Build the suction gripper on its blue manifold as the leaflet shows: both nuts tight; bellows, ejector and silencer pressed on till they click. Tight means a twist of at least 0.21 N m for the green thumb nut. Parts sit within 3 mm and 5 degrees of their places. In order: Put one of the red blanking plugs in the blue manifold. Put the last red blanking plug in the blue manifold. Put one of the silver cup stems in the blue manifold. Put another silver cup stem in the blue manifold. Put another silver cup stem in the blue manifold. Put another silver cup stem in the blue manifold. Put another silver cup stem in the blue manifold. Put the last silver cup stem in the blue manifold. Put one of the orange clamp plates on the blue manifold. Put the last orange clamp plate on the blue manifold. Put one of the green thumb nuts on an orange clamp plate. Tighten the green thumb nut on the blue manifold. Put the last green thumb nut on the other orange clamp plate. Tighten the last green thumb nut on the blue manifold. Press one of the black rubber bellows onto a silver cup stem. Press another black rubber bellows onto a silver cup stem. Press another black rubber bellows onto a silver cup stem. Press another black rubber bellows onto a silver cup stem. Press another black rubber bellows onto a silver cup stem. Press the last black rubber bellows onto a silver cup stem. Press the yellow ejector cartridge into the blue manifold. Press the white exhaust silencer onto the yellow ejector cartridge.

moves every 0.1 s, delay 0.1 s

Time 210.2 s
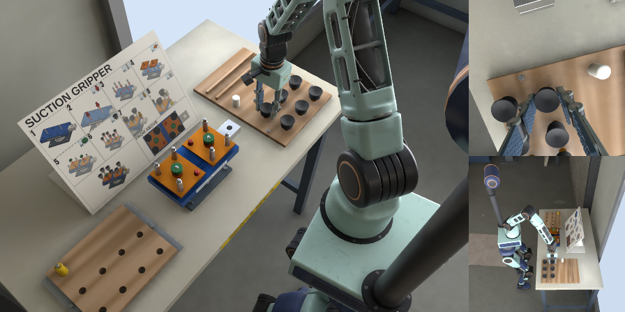C555 R520738461500600500421500561040e539595412

R492470492
R483465485
R473466476e491480468
R467472469
R464475467
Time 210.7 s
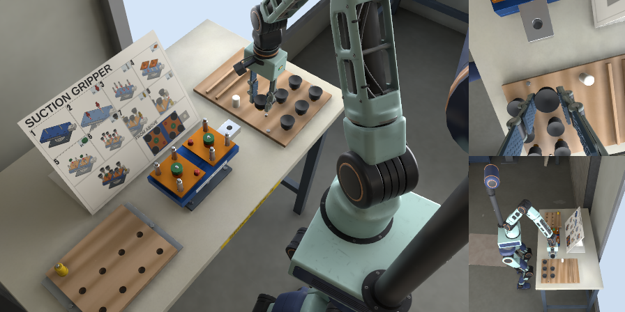C555 R512721453500600501421499561040e538585397

R463477466
R463478466
R462480466
R462482466
R461483466
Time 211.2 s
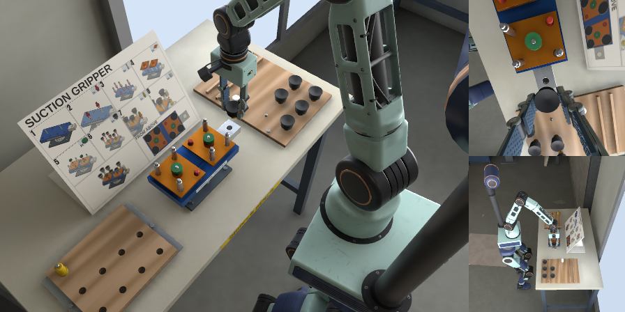C555 R491709434500600501421500561040e535579383

R461484465
R461484465
R460486464
R460488464
R460490465
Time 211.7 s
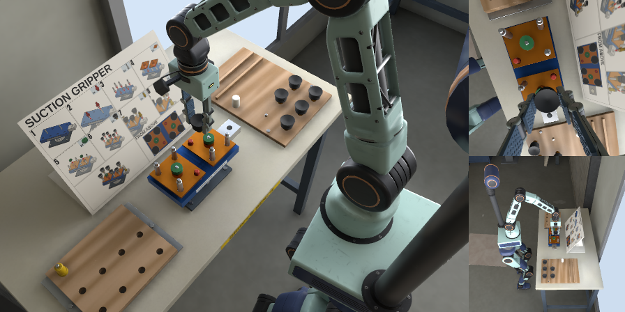C555 R470701414500600501421500562040e530578376

R460494464
R460500464
R466507469
R478513480
R490514491
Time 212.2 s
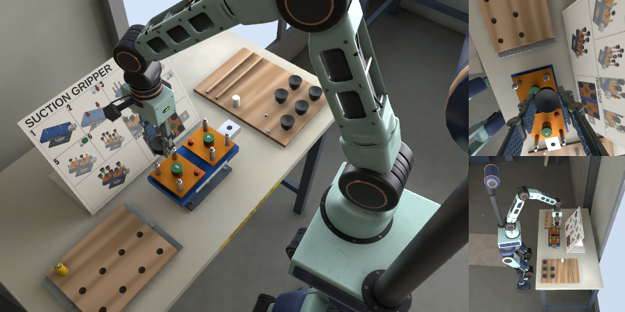C555 R450701396501600500421500561040e520582373

R496508498
hold
hold
hold
R500502500
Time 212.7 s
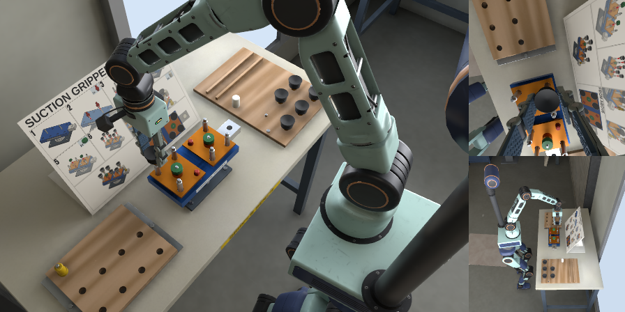C555 R448704394500600500421500561040e519583374

R500504500
R500505500
R500505500
R500505500
R500505500
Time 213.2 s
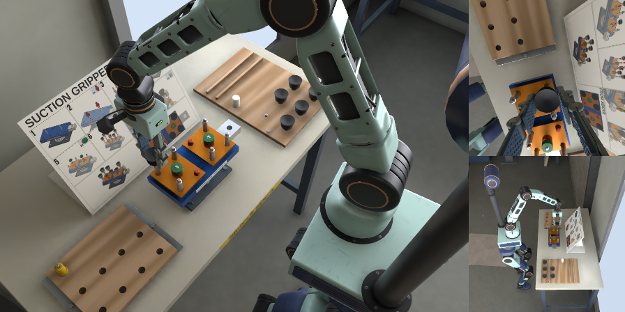C555 R448706394500600500421500561040e517584374

R500505500
R500506500
R500506500
R500508500
R499501500
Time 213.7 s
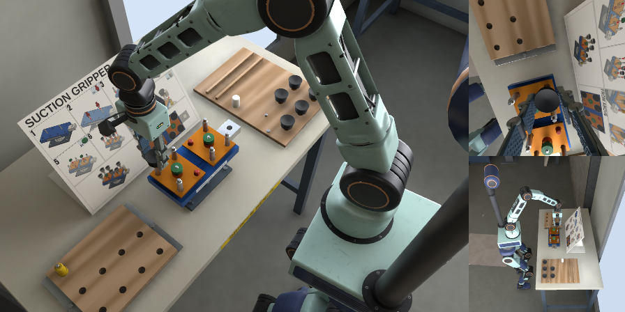C555 R448707395500600500421500561040e517584375

hold
hold
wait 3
R500501500
R500500500
R500499500
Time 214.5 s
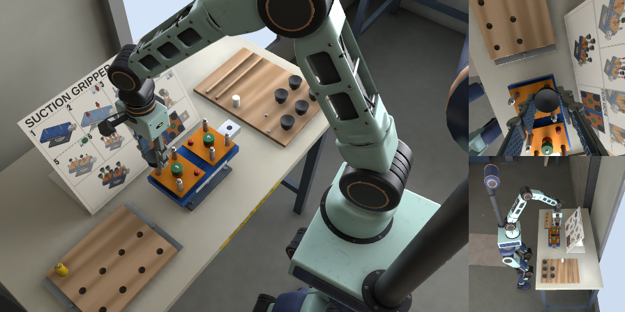C555 R448707395500600500421500561040e517584375

hold
hold
R500499500500500500516
hold
hold
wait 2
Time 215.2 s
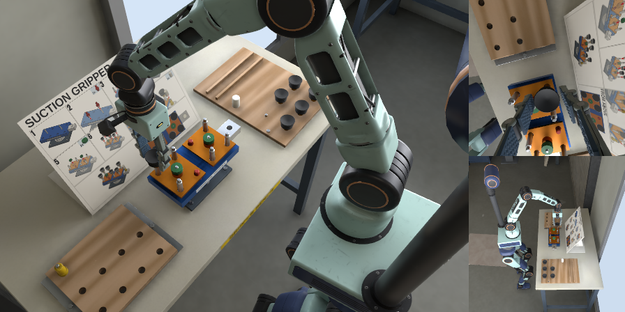C555 R448707395500600500421500561056e517584375

hold
R500495500
R500484500
R503471501
R508461505
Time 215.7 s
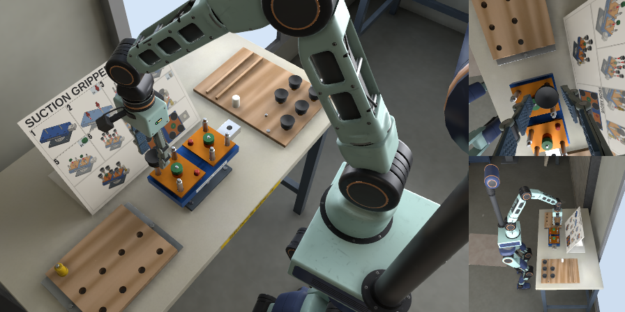C555 R449700395500600500421500561056e520582373

R519464512
R534478521
R543494526
R545504527
R545510528500501499500
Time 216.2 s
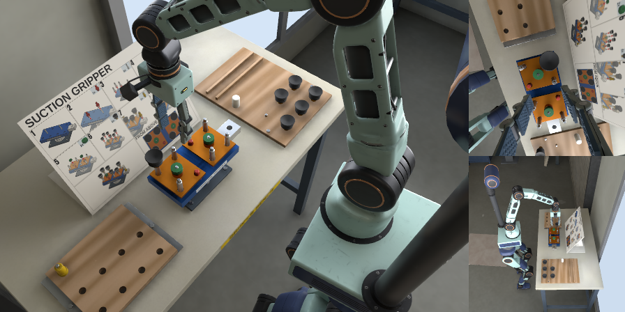C555 R464690405499600500421499561056e533576371

R544513527
R544515527
R543516527
R543518526
R542519526
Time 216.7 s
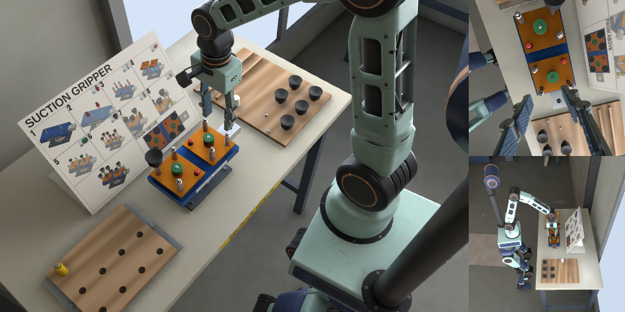C555 R488698420500600500422500562056e541574372

R542520526
R542521525
R542522525
R541523525
R541525526
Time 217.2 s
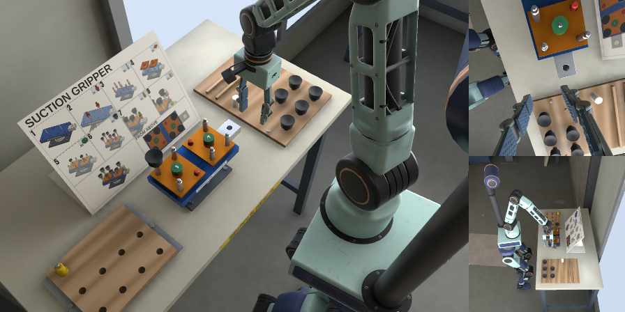C555 R513711436500600500422500562056e543577382

R539526525
R538527524
R536529522
R528527518501501500500
R518523512
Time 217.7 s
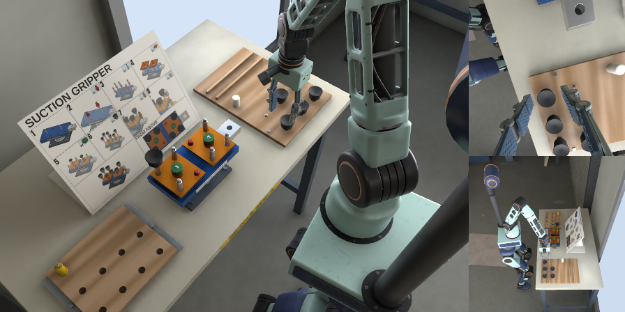C555 R532725447500600499422500562056e545582396

R508514505
R502506501
hold
R500500500
hold
R500505500
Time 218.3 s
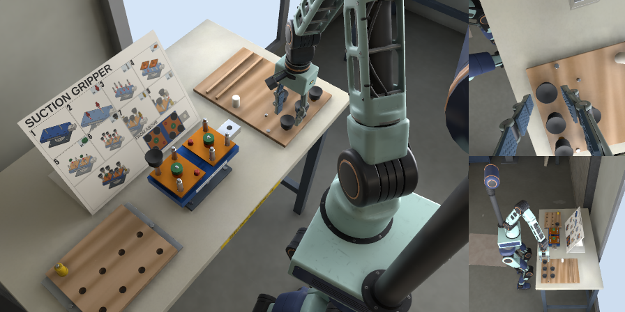C555 R535730450500600500422500563056e546586402

R500515500
R500520500
R500518500
R500512500
hold
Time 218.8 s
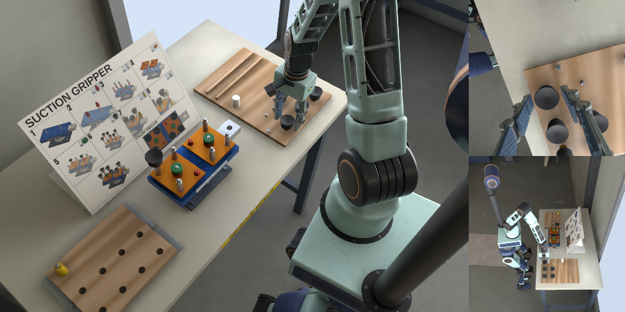C555 R535738449500600500422500563056e544590408

hold
hold
hold
R500500500500500500460
R500500500500500500460
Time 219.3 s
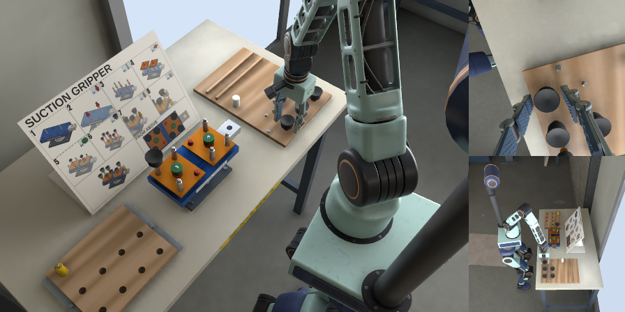C555 R535739450500600500422500563055e544590408

R500500500500500500460
R500500500500500500460
R500500500500500500490
R500500500500500500490
R500496500500500500490
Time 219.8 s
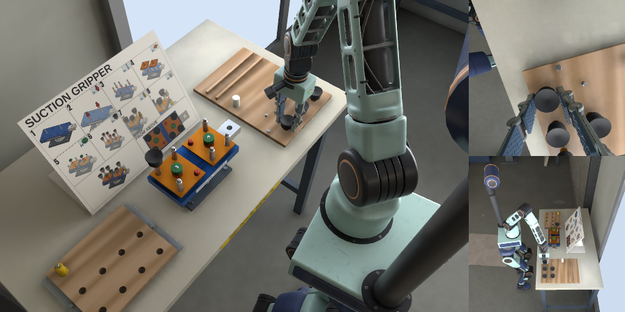C555 R535739450500600500422500563040e544590408

R500489500
R497478496
R490468491
R481465483
R473468475
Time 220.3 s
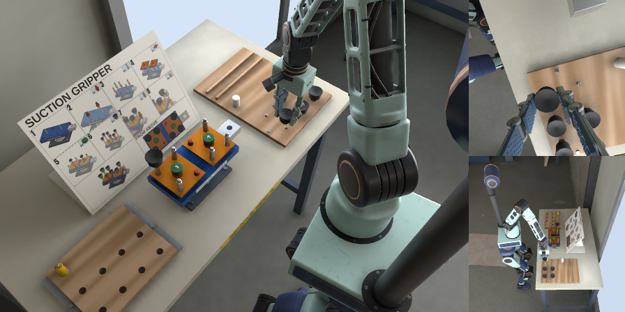C555 R531726446500600501422499563040e545583397

R466472469
R463475466
R464478466
R463479466
R462480466
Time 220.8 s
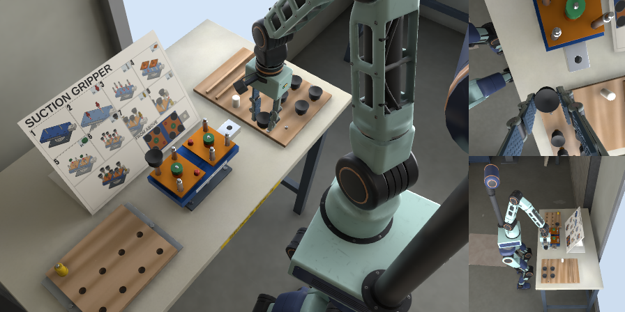C555 R511712427500600501422499563040e544575378

R462482465
R461483465
R461484465
R460485465
R460486465
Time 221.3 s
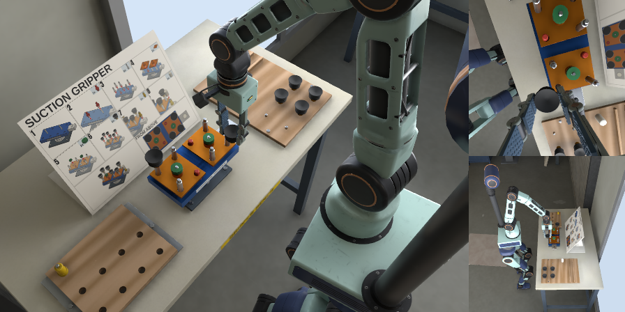C555 R490702408500600501422500563040e543573368

R460489465
R460491464
R460495465
R461501465
R468508471
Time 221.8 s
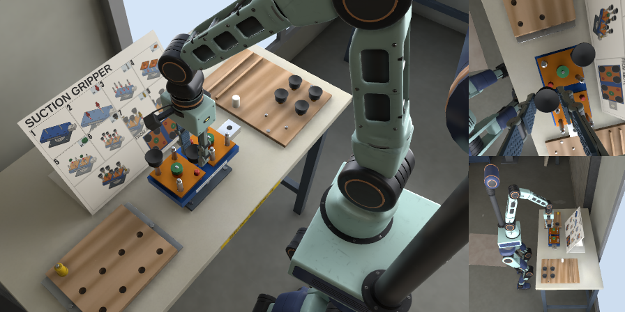C555 R469699388500600501422500563040e536575367

R480514483
R492513493
R497507498
R500501499
hold
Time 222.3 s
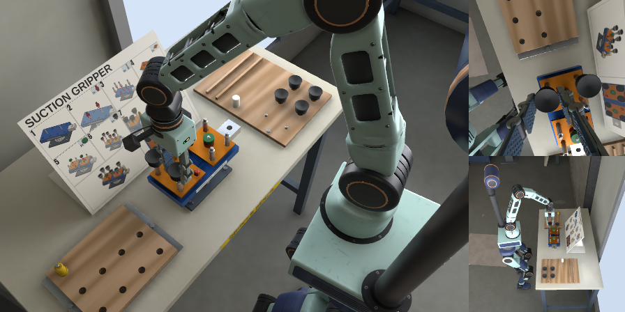C555 R463704383500600500422500563040e530577368

hold
R500501501
R500503501
R500505500e495501498
R500506500
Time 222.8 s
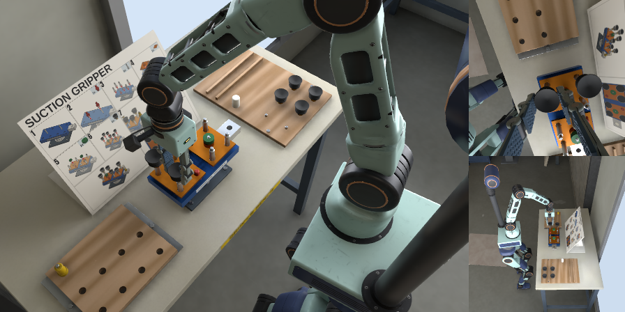C555 R463705383500600500422500563040e529577368

R500505500
R500505500
R500505500
R500505500
R500505500
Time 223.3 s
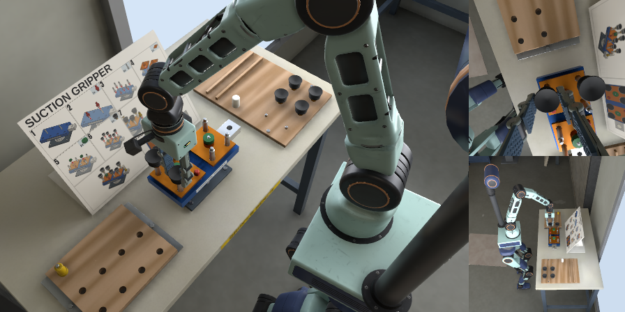C555 R463707383500600500422500563040e527577368

R500507500
R499500500
R500500500
hold
hold
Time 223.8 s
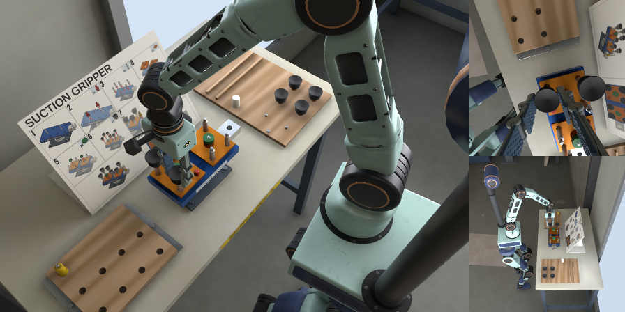C555 R463707383500600500422500563040e527578368

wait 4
R500499500
hold
hold
R500499500500500500516
hold
hold
hold
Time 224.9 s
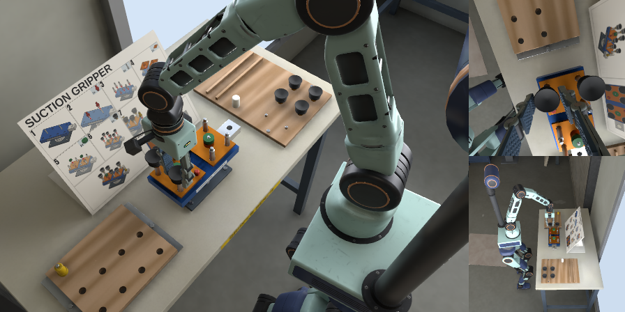C555 R463707383500600500422500563056e528577368

R500494500
R500484500
R503472503
R506461508
R514464518
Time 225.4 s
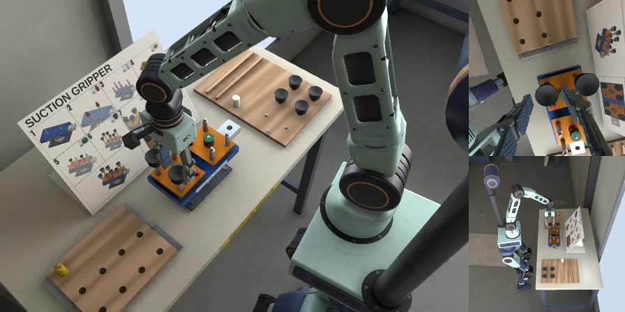C555 R464698384500600500422500563056e535574365

R524479531
R531494540
R532502542
R532507542500500499500
R532510542
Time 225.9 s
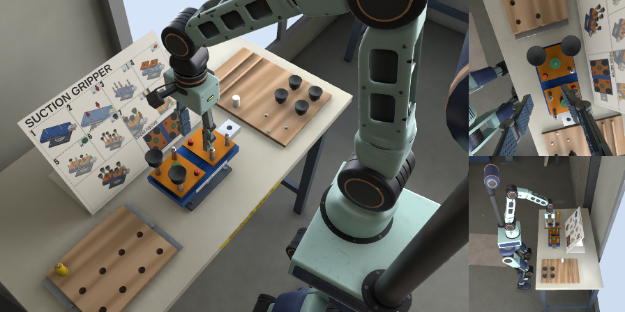C555 R478690403499600500422500563056e543573366

R532513542
R532514542
R531515541
R531516541
R530517540
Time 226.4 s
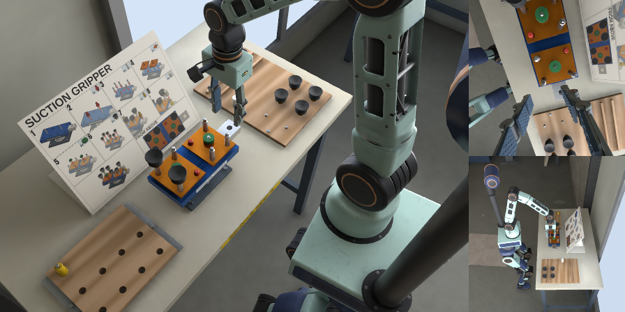C555 R495698426500600499422500563056e542575375

R530518540
R530519540
R530519539
R530521539
R529522539
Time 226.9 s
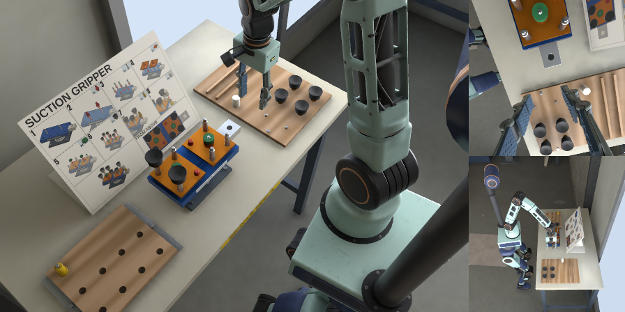C555 R510707446500600499422501563056e540579387

R529523539
R529524539
R528526537
R526527535
R520526528
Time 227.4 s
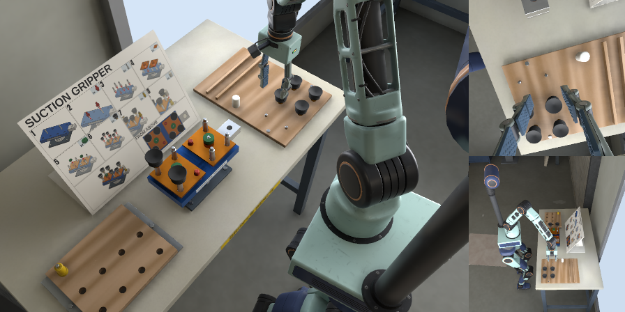C555 R527722469500600499422501563056e542591409

R513522518
R506514508
R502505502
hold
hold
